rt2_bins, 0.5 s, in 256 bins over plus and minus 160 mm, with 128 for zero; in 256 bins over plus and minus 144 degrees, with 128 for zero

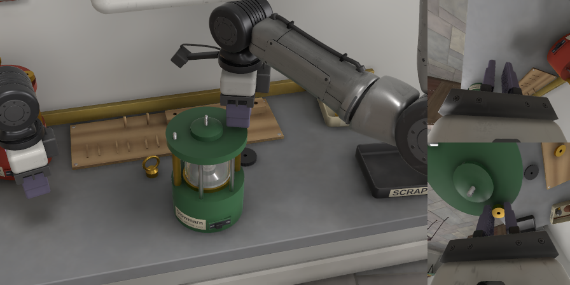R 172 -58 200, 0 0 -100, 94 -33 0, 22. L 151 290 131, 1 0 -100, 98 21 1, 16. Base. Camera -558 140 786, 74 -16 -65, -21 -98 0

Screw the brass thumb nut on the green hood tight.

0 128 128 128 128 128 126 154 128 128 128 128 128 128 210 128 128 128
